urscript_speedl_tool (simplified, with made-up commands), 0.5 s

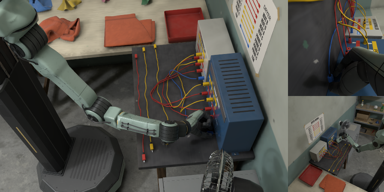R 204 1198 681, 75 64 -14, 18 1 98, 9, tips 19 36 149, 21 76 150, 8 53 90, -13 49 80. Base. Camera 1222, -6 80 60, 100 7 0

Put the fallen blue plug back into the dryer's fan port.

speedl(in_tool([0.014, 0.000, 0.012, 0.00, 0.00, 0.00]), a=5)
rq_move(236)
set_thumb([0.000, 0.000, 0.000])
set_index([0.000, 0.000, 0.000])
set_middle([0.000, 0.000, 0.000])
set_ring([0.000, 0.000, 0.000])
set_base([0.000, 0.000, 0.000])
